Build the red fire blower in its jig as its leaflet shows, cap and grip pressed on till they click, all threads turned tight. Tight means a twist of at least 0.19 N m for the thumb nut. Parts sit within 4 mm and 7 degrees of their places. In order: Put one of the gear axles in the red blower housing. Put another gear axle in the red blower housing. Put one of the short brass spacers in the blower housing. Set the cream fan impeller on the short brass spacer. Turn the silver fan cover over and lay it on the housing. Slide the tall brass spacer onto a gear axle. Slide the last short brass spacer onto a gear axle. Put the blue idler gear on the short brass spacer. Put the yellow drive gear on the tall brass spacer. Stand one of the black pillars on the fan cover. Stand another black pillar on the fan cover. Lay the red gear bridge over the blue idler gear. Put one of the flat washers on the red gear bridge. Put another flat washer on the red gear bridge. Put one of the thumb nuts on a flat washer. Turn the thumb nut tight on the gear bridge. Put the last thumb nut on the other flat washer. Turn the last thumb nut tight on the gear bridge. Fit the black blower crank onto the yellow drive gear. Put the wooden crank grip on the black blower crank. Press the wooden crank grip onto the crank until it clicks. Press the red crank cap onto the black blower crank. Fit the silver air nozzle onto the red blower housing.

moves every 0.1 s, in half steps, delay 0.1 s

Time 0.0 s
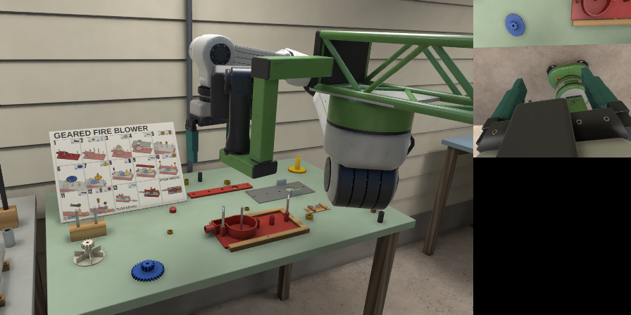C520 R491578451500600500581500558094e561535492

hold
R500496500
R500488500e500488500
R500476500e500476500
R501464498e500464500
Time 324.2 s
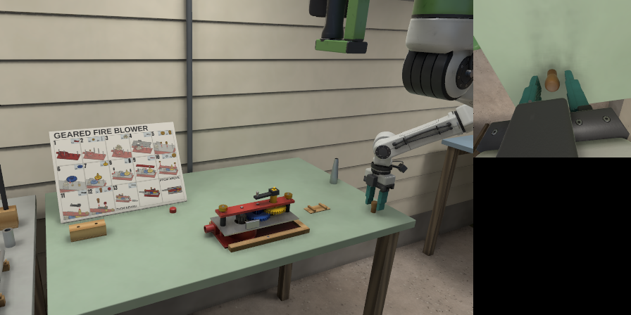C520 R631653545500600500456500590042e682547494

hold
R500498500500500500469
hold
hold
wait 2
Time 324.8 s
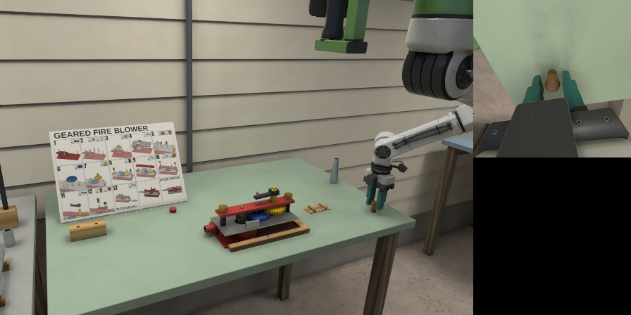C520 R631653545500600500456500590025e682546495

hold
hold
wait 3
R497484498
R489466494
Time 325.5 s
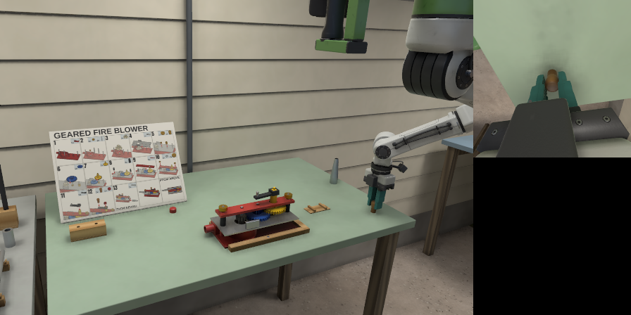C520 R631652545500600500456500590022e682546494

R460454487
R427452474
R407454467
R403460466
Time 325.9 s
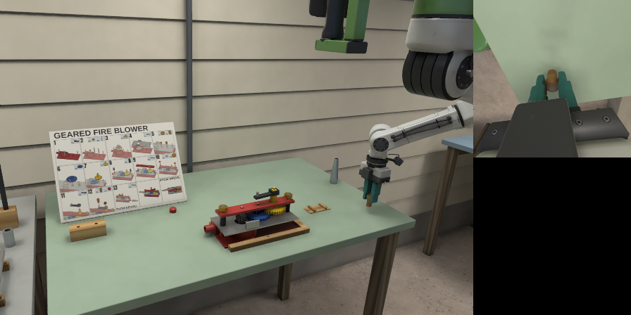C520 R620643541500600500456500590022e680543497

R401464465
R401466465
R401464465
R399464464
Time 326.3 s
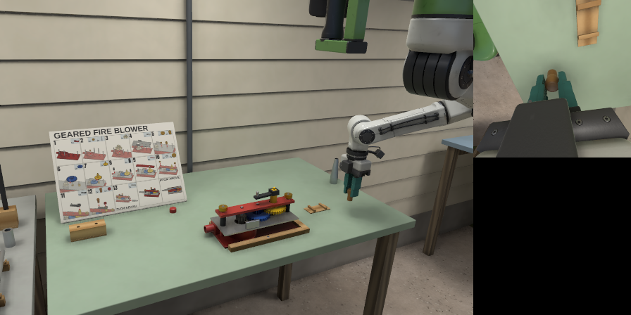C520 R600635534500600500456500590022e673546506

R401464465
R401466465e434510553
R401466465
R401464465
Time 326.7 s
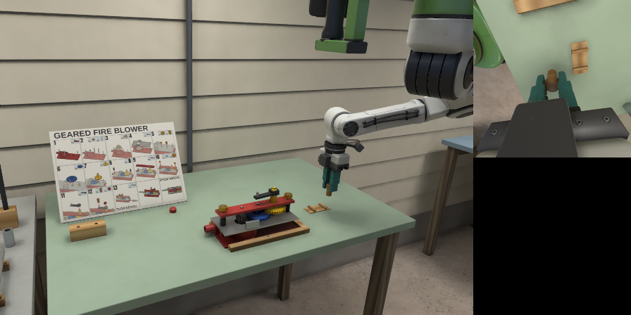C520 R579628526500600500456500590022e659549516

R401464465
R401464465
R401464465
R401464465
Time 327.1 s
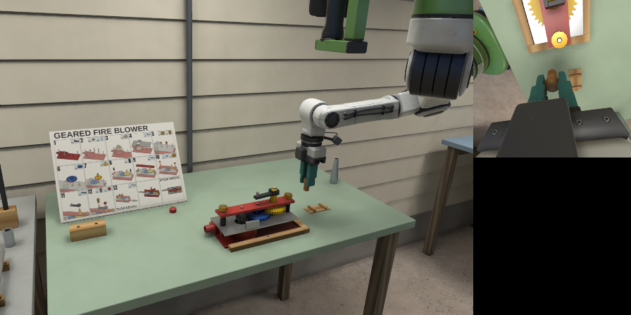C520 R558620519500600500456500590022e640551526

R401464465e396496534
R401464465
R401464465
R405468466
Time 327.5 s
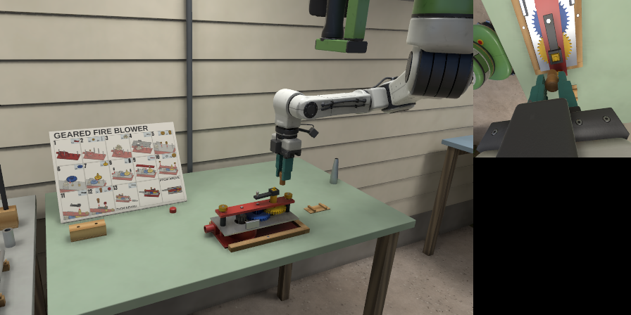C520 R537613511500600500456500590022e617551532

R425484473
R449502481
R474506491
hold
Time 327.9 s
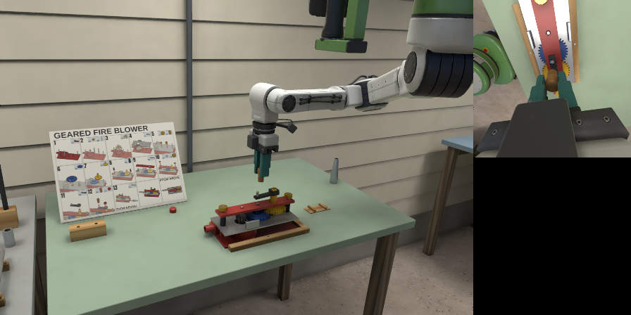C520 R523611506500600500456500590022e604551532

hold
hold
R500508500501500498500
R500518500504500495500
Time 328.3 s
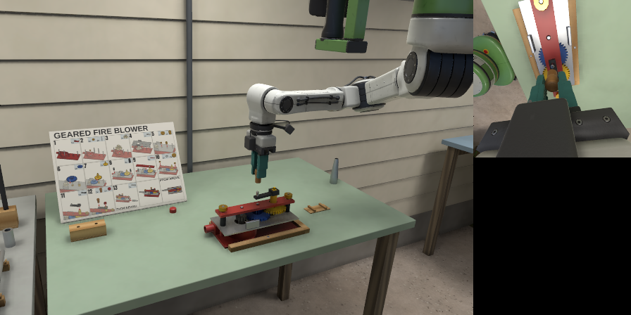C520 R523611506500600500456500590022e604552532

R500522500504500495500
R500520500504500495500e487498500
R500516500
R500512500
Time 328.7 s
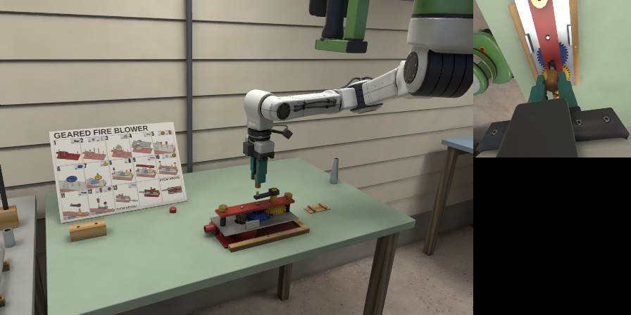C520 R522616506504600503456499590022e602552532

R500508500
R500506500
R500504500
hold
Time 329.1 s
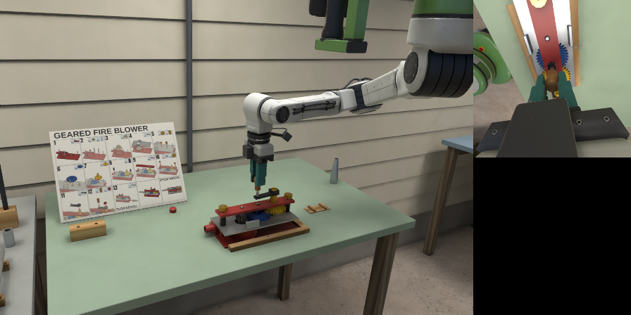C520 R522617506504600503456499590022e602553531

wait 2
R501500498
R501504498
R501506498
R502506501
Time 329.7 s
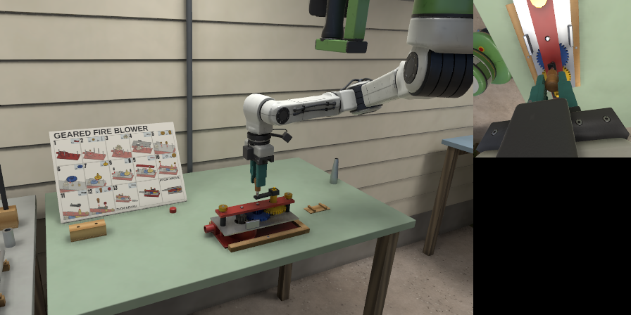C520 R523618506504600503456499590022e602553531

R502508501
R500510500
R500510500
R500512500
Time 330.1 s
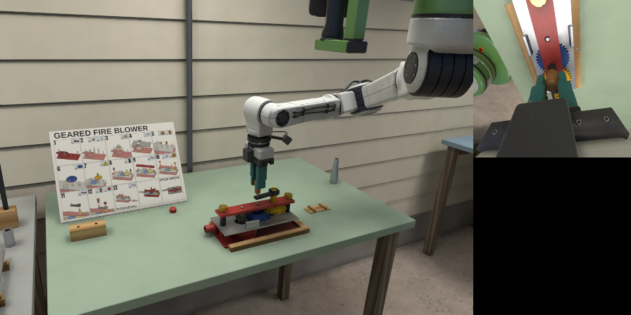C520 R523620506504600502456500590022e602554531

R500510500
hold
hold
R500500500
R500504500
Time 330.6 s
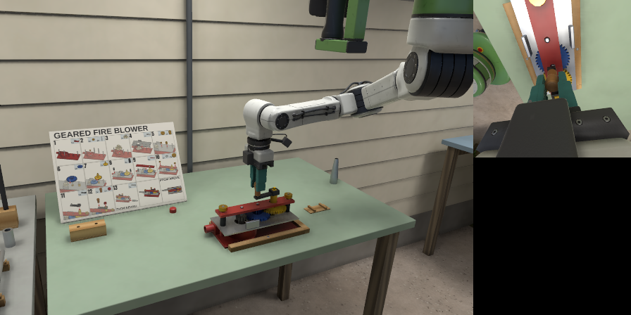C520 R523621506504600503456499590022e602555531

R501510498
R501510498
R502510501
R502512501
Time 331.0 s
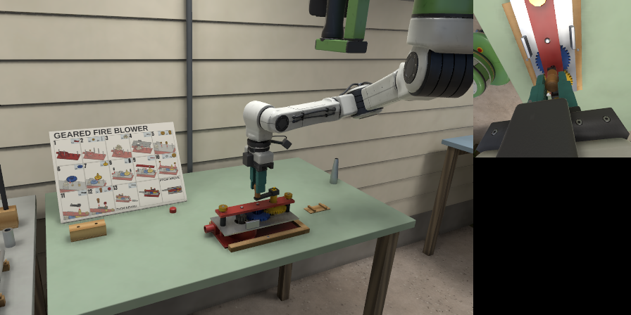C520 R523623506504600503456499590022e602556530

R502514501
R504516501
R506516502
R506514502500500497500
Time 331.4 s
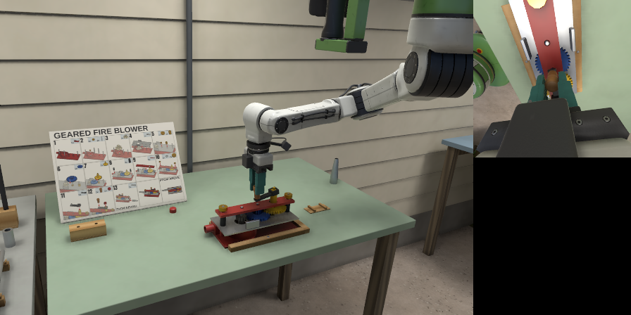C520 R522624506503600503456499590022e602557530

hold
hold
hold
hold
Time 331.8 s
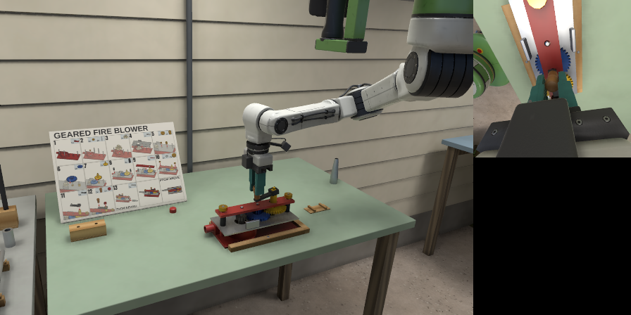C520 R522624506503600502456499590022e602557530

hold
R509514502
R508516503
R508516503
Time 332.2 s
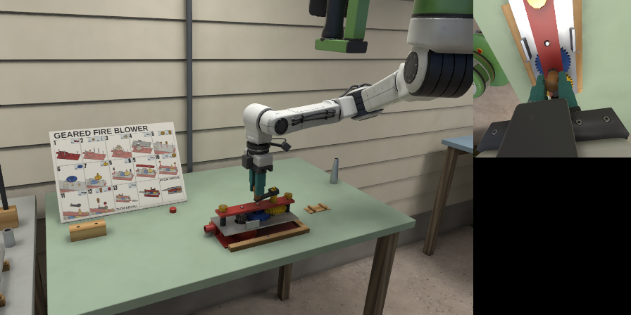C520 R522625506503600502456499590022e602557530

hold
hold
hold
hold
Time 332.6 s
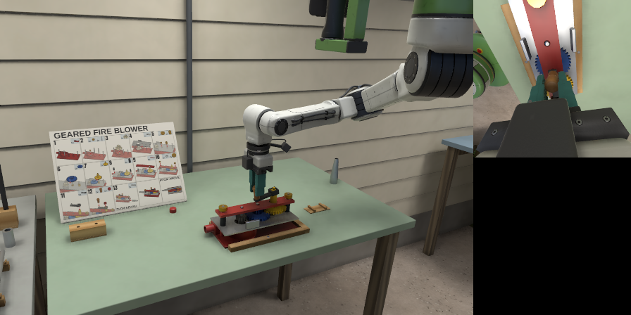C520 R522625506503600502456499590022e602557530

hold
R506514502
R506516502
hold
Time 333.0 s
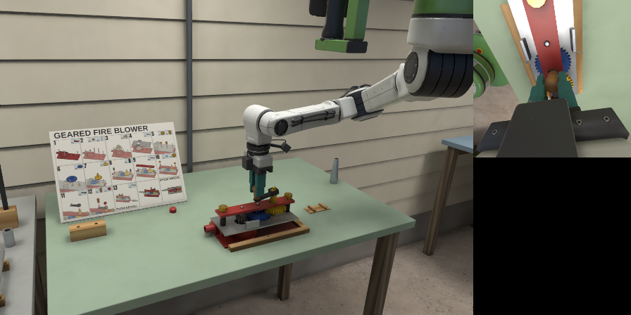C520 R522626506503600502456499590022e602558530

hold
hold
hold
hold
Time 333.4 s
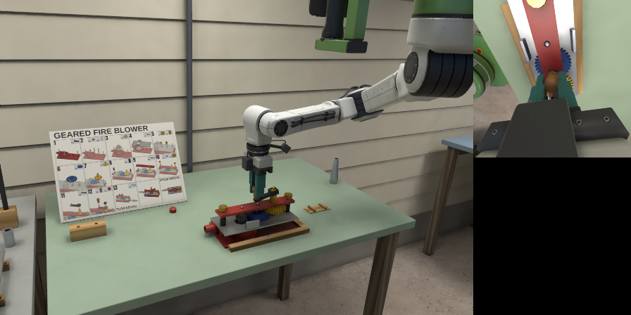C520 R522626506503600502456499590022e602558530

R506500502
R506490502
R503484502
R502482501
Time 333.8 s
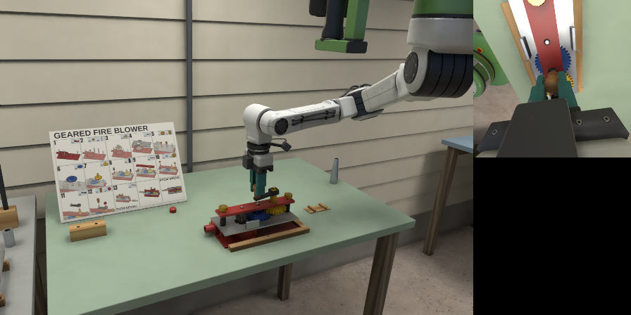C520 R523624507504600502456500590022e602557530

hold
R500494500
hold
hold
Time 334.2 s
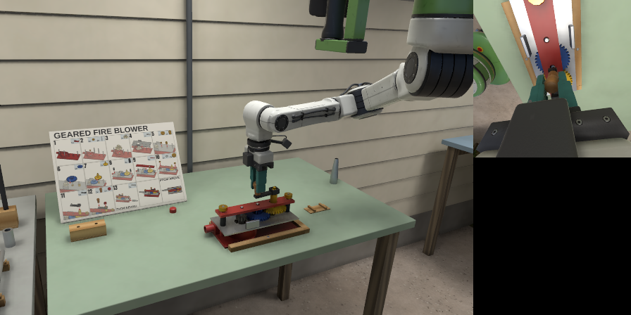C520 R523622507504600502456500590022e602556530

hold
R500500500500500500510
R500500500500500500509
hold
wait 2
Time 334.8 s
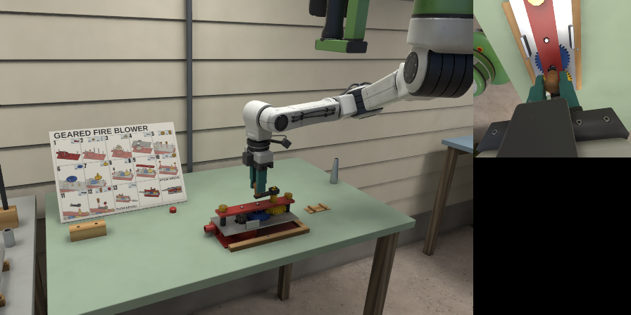C520 R523623507504600502456500590031e602556530

hold
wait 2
R500486500
R500472500
R500466500
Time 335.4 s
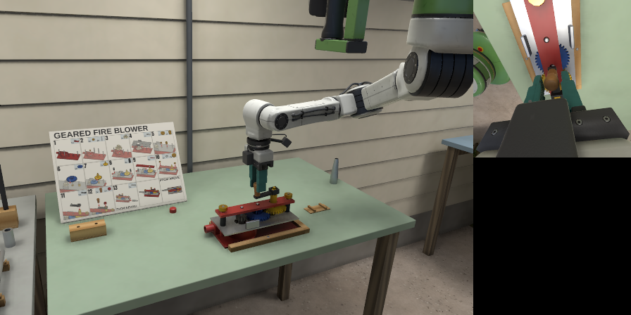C520 R523620507504600502456500590031e602555531

R500468500e498476509
R498480499496500505500e509488504
R498490499496500509500
R500498500
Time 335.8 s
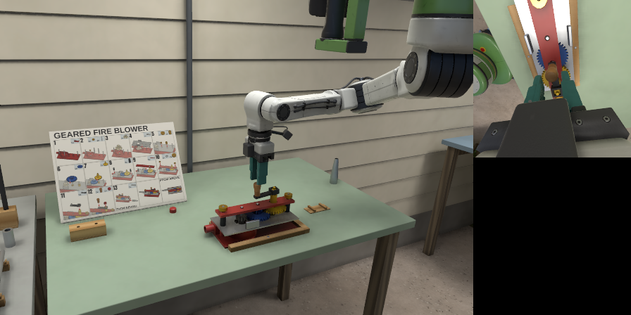C520 R523615507500600500456500590031e604553532

hold
hold
R500500500500500500469
hold
hold
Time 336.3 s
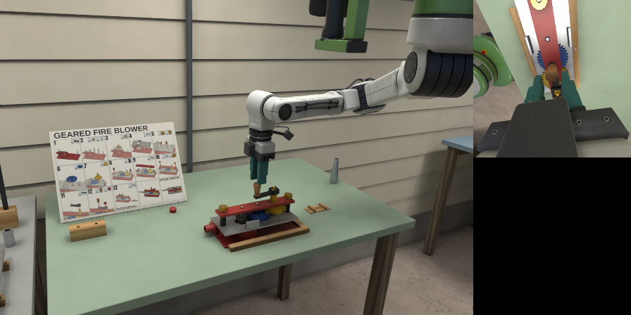C520 R522615507500600500456500590031e604553531

hold
hold
hold
hold
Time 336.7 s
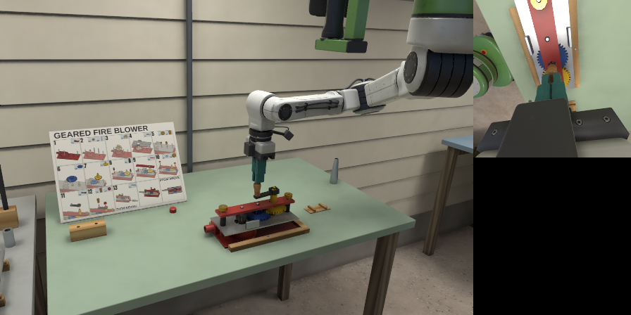C520 R522615507500600500456500590000e604553531

hold
R500502500
R500508500
R501510498
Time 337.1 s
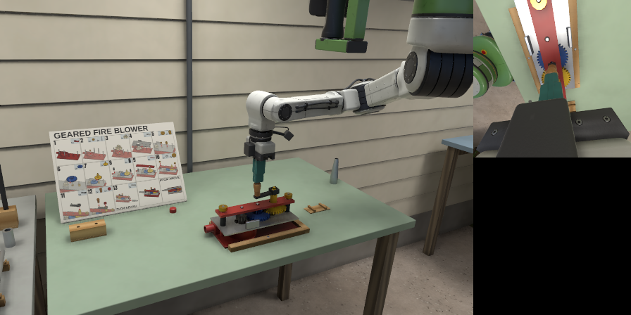C520 R522617507500600500456500590000e604553531

hold
hold
R500500500
hold
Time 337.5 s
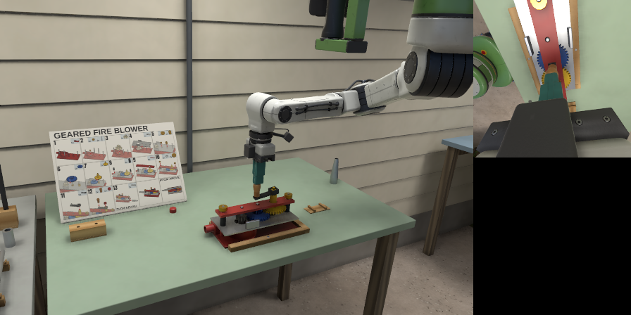C520 R522617506500600500456500590000e604554531

hold
R500504500
R500508500
R500508500
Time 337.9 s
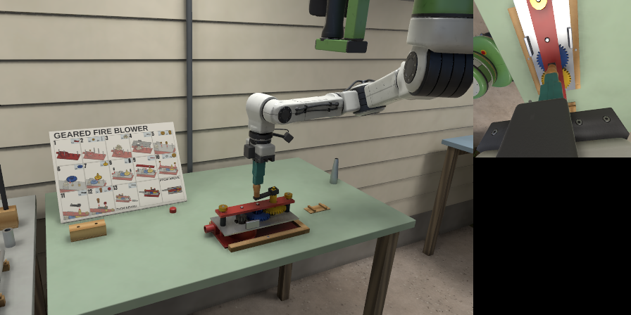C520 R522618507500600500456500590000e604554531

R500508500
R500510500
R500512500
R501512498
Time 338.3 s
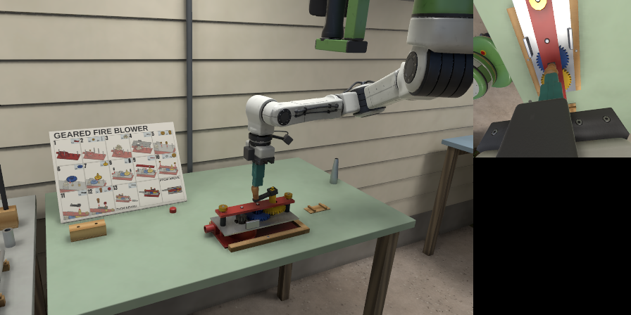C520 R522619507500600500456500590000e604555531

R503512500
R503514500
R503516500498500499500
R503516500
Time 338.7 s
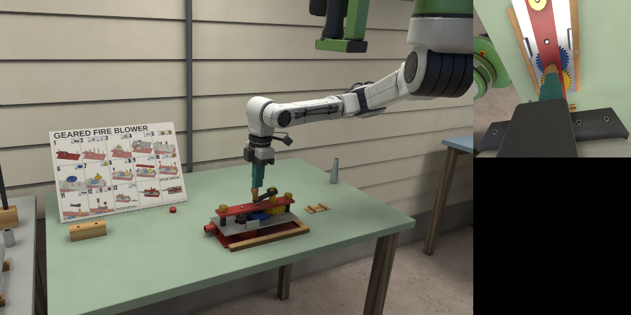C520 R522620507500600500456499590000e605556530

hold
hold
hold
hold
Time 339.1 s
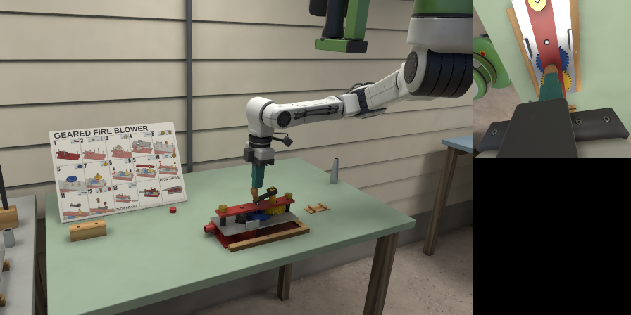C520 R522620507499600500456500590000e605556530

hold
hold
hold
hold
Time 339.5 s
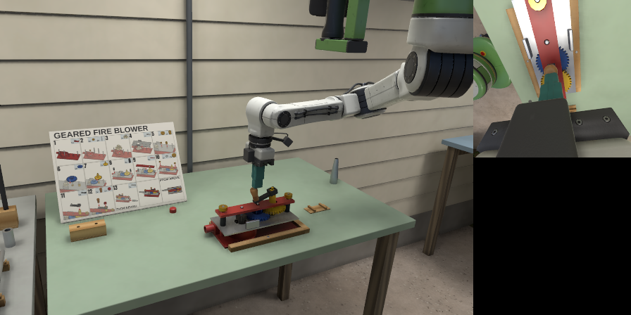C520 R522620507499600500456500590000e605556530

hold
R503496500
R498480499501500498540
R480460500500500500540
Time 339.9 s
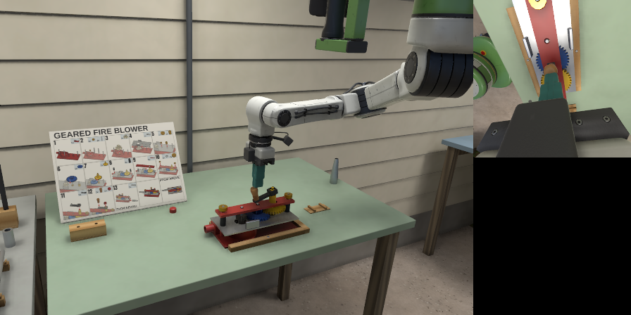C520 R522618507500600500456500590000e605555531

R462448501500500500540
R451460505500500500540
R451482505500500500540
R468494503500500500533
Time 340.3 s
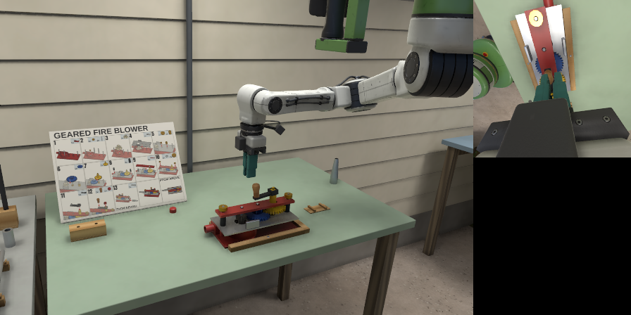C520 R513611507500600500456500590018e596551531

hold
hold
hold
hold
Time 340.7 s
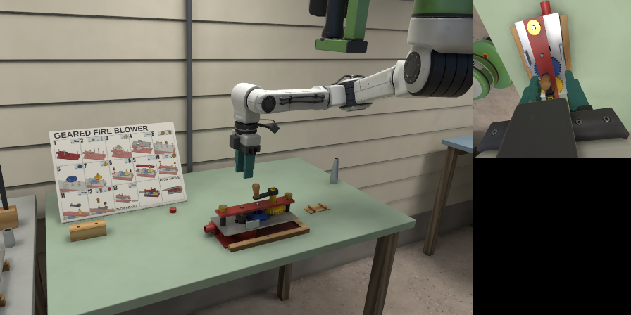C520 R511611507500600500456500590042e594551531

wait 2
B502501500
B506504500
B513509500
B519513500
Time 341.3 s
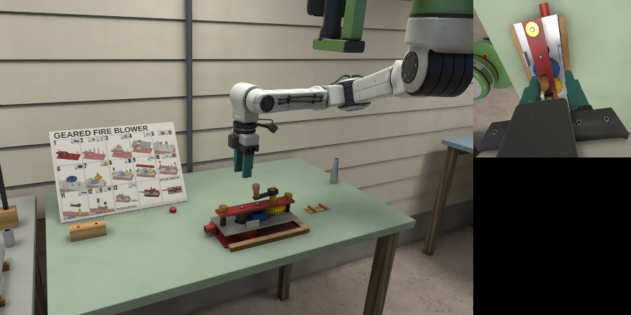C520 R507611510500600500456500590042e591551533

B525516500
B529519500
B532522499
B534523499
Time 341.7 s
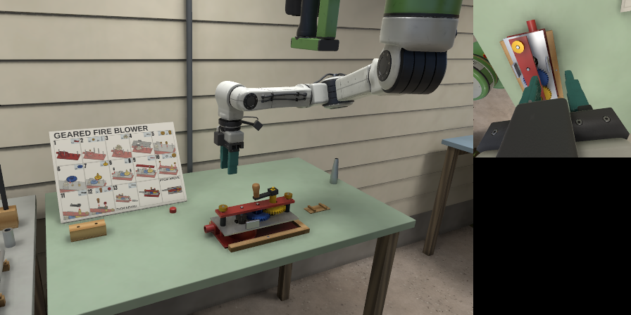C520 R496611516500600500456500590042e579551540

B535523500
B534522500
B531521500
B527519500
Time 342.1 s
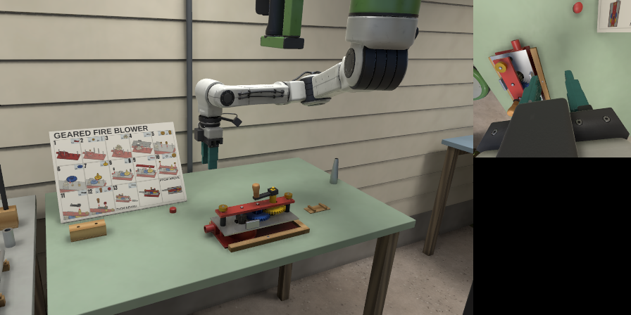C520 R481611525500600500456500590042e563551549

B522515500
B517511500
B510506500
hold
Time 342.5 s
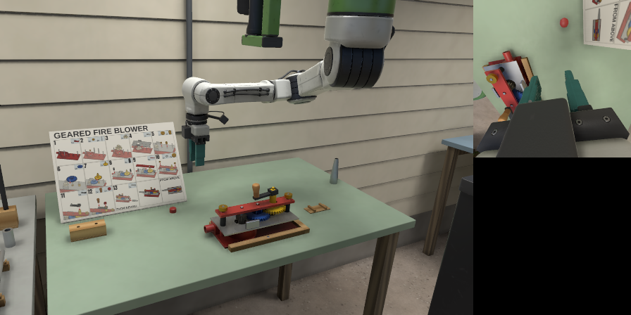C520 R473611530500600500456500590042e556551554

hold
hold
hold
R489520502
